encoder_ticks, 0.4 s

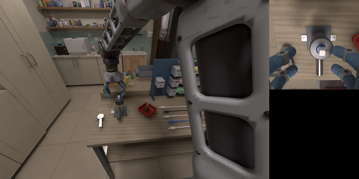R joints -29 20 99 0 61 118, 769 254 167, 0 0 -100, 1 -100 0, 61, tips 19 -38 146, 18 39 146, -18 39 147, -18 -39 147. Torso joints 343. Camera 322 181 493, 82 -8 -56, -10 -100 0
1724,2275,3179,2051,2737,3387,61,19,-38,146,18,39,146,-18,39,147,-18,-39,147,343

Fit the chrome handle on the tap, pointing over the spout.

1642,2308,3172,2050,2710,3475,60,19,-38,146,18,38,147,-18,39,147,-18,-39,147,343
